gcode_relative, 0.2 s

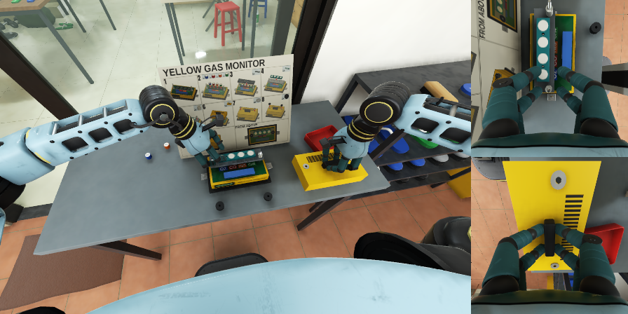R 347 -359 95, 0 0 -100, 100 0 0, 9, tips 19 -13 129, 19 13 130, -19 13 130, -19 -13 130. L 432 -17 113, 0 -45 -89, -100 0 0, 23, tips 19 19 131, 19 -20 131, -19 -20 131, -19 20 131. Base. Head -11 56. Camera 123 -15 553, 55 -10 -83, -19 -98 0

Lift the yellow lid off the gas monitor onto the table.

T1 G91 G1 X-2.2 Y-9.5 Z-16.9 A0.0 B0.0 C0.0 S0.0
T2 G91 G1 X0.0 Y0.0 Z0.0 A0.0 B0.0 C0.0 S22.6
